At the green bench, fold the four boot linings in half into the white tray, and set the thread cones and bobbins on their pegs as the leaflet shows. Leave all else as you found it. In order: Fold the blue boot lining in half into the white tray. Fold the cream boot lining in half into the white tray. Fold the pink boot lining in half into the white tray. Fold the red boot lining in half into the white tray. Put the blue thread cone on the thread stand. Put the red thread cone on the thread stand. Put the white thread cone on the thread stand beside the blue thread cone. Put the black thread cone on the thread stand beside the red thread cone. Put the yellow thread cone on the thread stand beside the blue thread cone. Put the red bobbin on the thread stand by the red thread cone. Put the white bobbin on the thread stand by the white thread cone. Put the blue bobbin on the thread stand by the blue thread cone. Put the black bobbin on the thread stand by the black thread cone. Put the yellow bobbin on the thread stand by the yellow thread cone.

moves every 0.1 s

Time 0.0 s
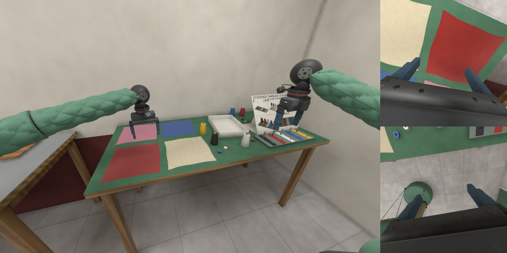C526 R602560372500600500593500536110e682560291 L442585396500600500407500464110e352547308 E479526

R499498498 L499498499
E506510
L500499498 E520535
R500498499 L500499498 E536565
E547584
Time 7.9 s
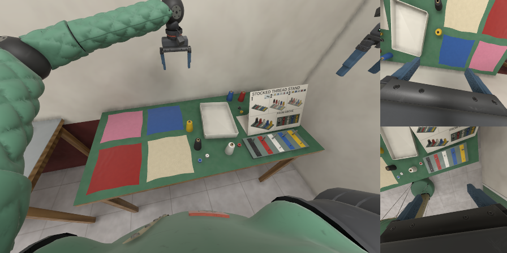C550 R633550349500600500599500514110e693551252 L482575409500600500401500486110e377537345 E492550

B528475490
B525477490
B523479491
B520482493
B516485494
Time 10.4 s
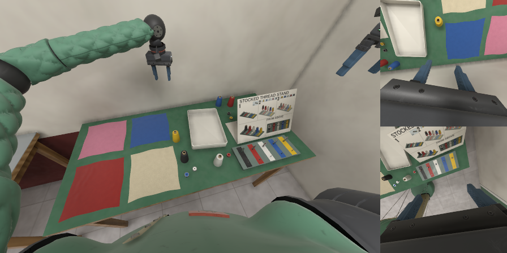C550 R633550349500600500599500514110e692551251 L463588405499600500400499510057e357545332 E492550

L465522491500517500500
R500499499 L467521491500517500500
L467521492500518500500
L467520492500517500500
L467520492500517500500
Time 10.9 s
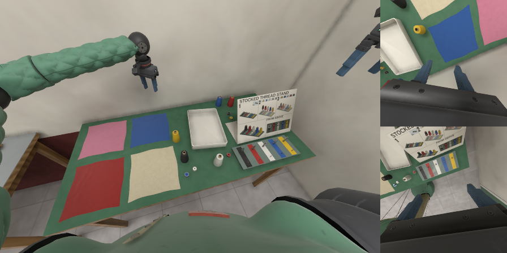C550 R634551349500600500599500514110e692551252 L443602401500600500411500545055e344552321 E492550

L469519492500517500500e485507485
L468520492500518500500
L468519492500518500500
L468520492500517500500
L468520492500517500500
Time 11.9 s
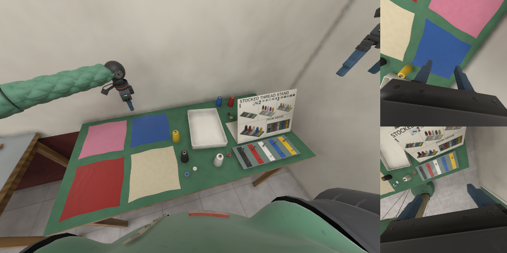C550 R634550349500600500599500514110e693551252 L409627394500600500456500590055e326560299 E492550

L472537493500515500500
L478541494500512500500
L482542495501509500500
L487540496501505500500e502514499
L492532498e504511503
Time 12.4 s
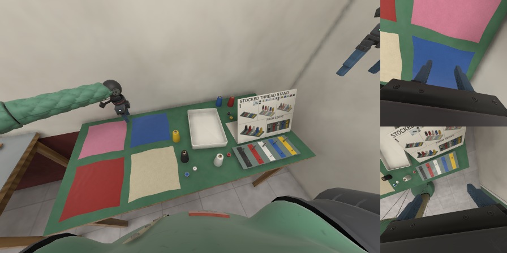C550 R634550349500600500599500514110e693551252 L398650391500600500475500597055e323568293 E492550

L497524498e505510505
L498518498500500500500
L499508499
L499502499
hold
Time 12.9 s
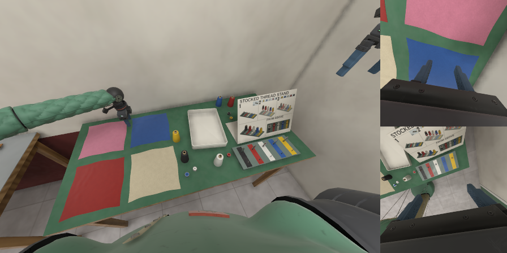C550 R634551349500600500599500514110e693551252 L398658391500600500475500597055e324571293 E492550

hold
hold
hold
L499498499
L499497498
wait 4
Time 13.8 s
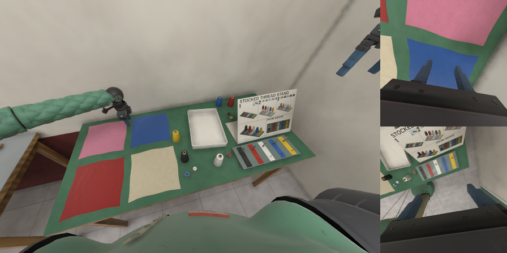C550 R634550349500600500599500514110e693551252 L398658391500600500475500597055e323571293 E492550

hold
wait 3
R498499499500499501500
R498499499501499501500
R498498499501499501500
R498498498
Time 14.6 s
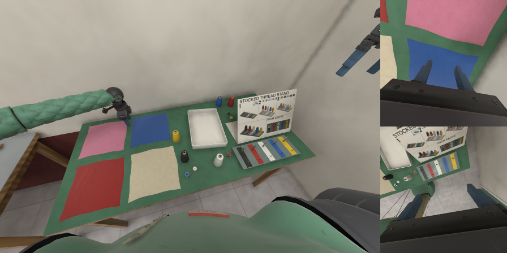C550 R634551350498600500599502515110e693551251 L398658391500600500475500597055e323571293 E492550

R498499499501498501500
R498499499
R497498499501498501500e499501507
R497498499e499502507
R497499499501498501500e499502506
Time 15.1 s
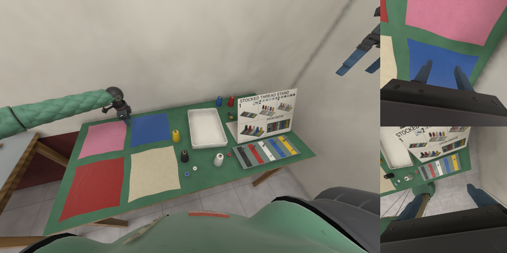C550 R633550350497600502598503518110e693552252 L398657391500600500475500597055e323571293 E492550

R497499500501498501500e499500506
R497499499501497502500
R497499499501497502500
R497499500501498502500
R496499500501498502500e499500506
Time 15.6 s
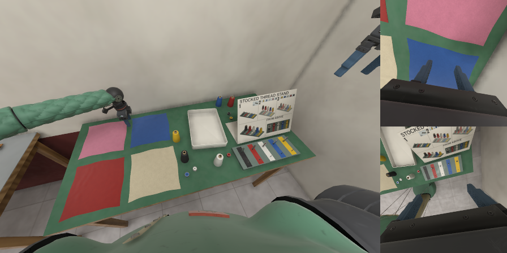C550 R632552351493600503597506523110e693554251 L398658391500600500475500597055e323571293 E492550

R496499500502497502500e499503506
R496499500502497502500e499502506
R496499500501497502500e499502507
R496498500502496502500
R496499501502496502500
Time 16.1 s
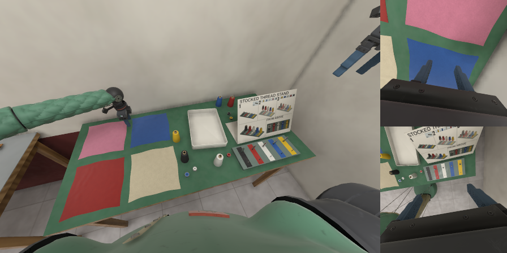C550 R631552351489599506595509529110e692557252 L398658391500600500475500597055e323571293 E492550

R495499501502496502500e500501504
R494499501502496502500e499503508
R494499501502496502500e500503505
R494499501502496503500e500502504
R494498501502496503500e500501504
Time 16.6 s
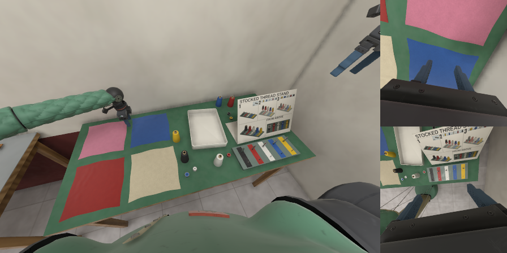C550 R628552353484598508592512537110e692560253 L398658391500600500475500597055e323571293 E492550

R494499501502496503500e499503507
R493498502503495503500e499502507
R492499502503495503500e499500506
R492499502503495502500e499501507
R492498502503495503500e499503507
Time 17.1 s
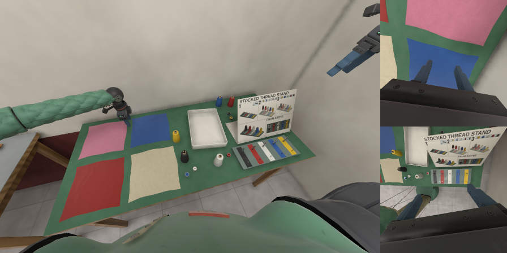C550 R625553355478597511588514546110e691563255 L398658391500600500475500597055e323571293 E492550

R492498503503495503500e499501507
R491497503503495503500e499500508
R490498503503494503500e499500508
R490498503503494503500e499501508
R490497503503495503500e499501508
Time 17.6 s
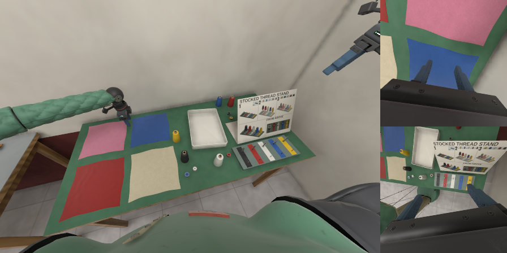C550 R620552357472595514582517555110e691567257 L398658391500600500475500597055e323571293 E492550

R490497503504494503500e498503510
R489497503504494503500e498501510
R488496503504494503500e498499510
R488495503504494503500e498498510
R488496503504493503500e498499510
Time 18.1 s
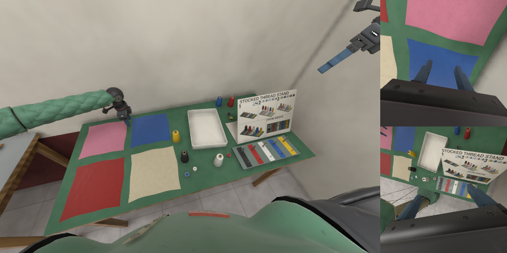C550 R615551360465592516574517565110e690571261 L398658391500600500475500597055e323571293 E492550

R487496504504493503500e498498511
R486495504504494502500e499497511
R486495504504494502500e499497511
R486494504504493503500e498498512
R486493504505493503500e498497511
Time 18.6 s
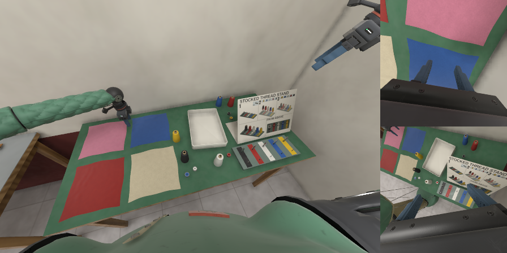C550 R608549363458589518564515575110e688573267 L398658391500600500475500597055e323571293 E492550

R485494503505493503500e498496510
R485494503504493502500e498495512
R485493503504493502500e499495511
R484492503505493502500e499494511
R484492503505493502500e498494512
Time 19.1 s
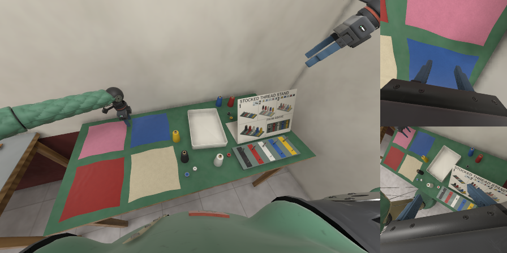C550 R600546366452586520553510584110e687574273 L398658391500600500475500597055e323571292 E492550

R484491503505493502500e498494512
R484491503505493502500e498494512
R483491502505493502500e498494512
R483491502505493502500e498494512
R483491502505493502500e496495515
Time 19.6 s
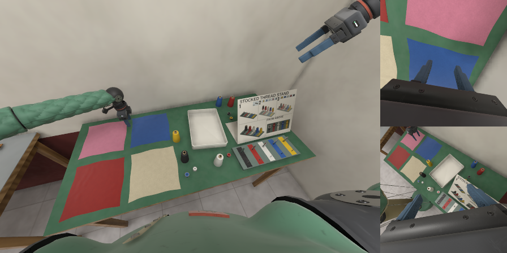C550 R592542368447582521542504591110e685573279 L398658391500600500475500597055e323571292 E492550

R483492502504493502500e496496515
R482493502504493502500e496497515
R482496502504494501500e493500519
R480499503503494501500e491504522
R478501504502494502500e489506524
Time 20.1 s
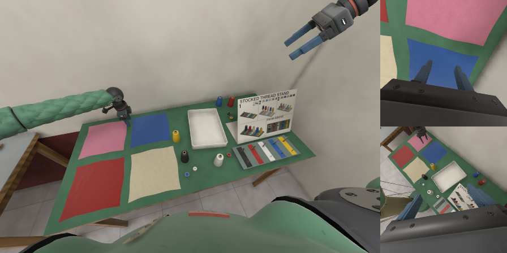C550 R582541371443580519530499595110e683572286 L398658391500600500475500597055e324571292 E492550

R475505505501494501500e487509528
R473509506499494501500e484511532
R470511506498494500500e483512533
R467512506498495500500e481511534
R464513505498495499500e479511536
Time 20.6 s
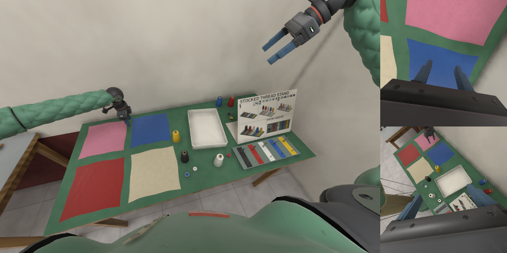C550 R566547375441580510520502598110e677575299 L398658391500600500475500597055e324571292 E492550

R463513504498494498500e478510537
R463513503498494498500e477507536
R462512501498494498500e477505535
R462511500498494497500e476502535
R462510499499494496500e474500536
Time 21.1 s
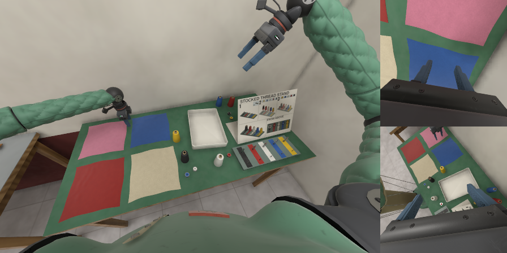C550 R547555377444583500509506599110e667576315 L398658390500600500475500597055e324571292 E492550

R462509498499494496500e475498534
R464509497499495496500e475496532
R465508496500495496500e476495530
R466507495500494496500e476493529
R468507495500494495500e476491528
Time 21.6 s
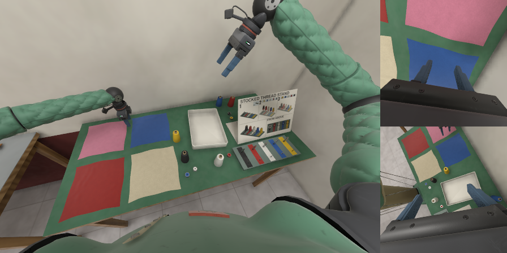C550 R528560375452587494498506600110e656572330 L398658390500600500475500597055e324571292 E492550

R470508494500495494500e475491527
R471508493501495494500e477489525
R472508493501495494500e477487524
R475506494501496495500e479487521
R476506493501496495500e478487520
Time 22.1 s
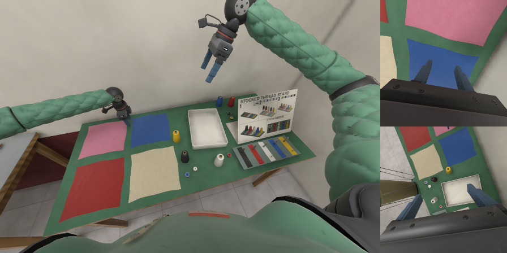C551 R513565373462592491491506599110e645564342 L398658390500600500475500597055e324570291 E492550

R478507492502496494500e476487520
R480507493502496494500e478485518
R482507493502496494500e478484517
R483506493502497494500e479485516
R485506494501497494500e479487515
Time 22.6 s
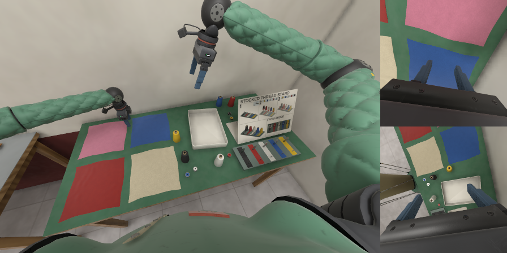C551 R503569370473596492485504599110e635555351 L398658390500600500475500597055e324571291 E492550

R487506494501497494500e481485513
R488506494502497495500e484487511
R489505494503498495500e484486511
R491506495502498495500e483489510
R492504496502498495500e484488509
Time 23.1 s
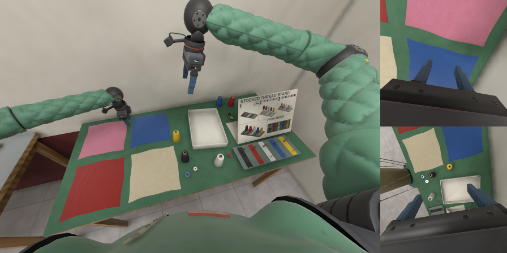C551 R496573367485599494480503598110e627547357 L398658390500600500475500597055e324571291 E492550

R494504496502498495500e485488508
R494505496502498495500e485489508
R495504497502498496500e488488506
R496504497502499496500e490489505
R497503497502499497500e488493505
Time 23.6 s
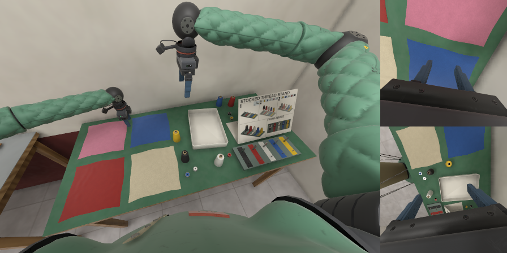C551 R492576366493600497477501597110e621538359 L398657390500600500475500597055e324570291 E492550

R497501497501499497500
R499502497501499497500e491493504
R499502498501499497500e491493504
R499501499502499498500e493495503
R499501498501500498500e494497503
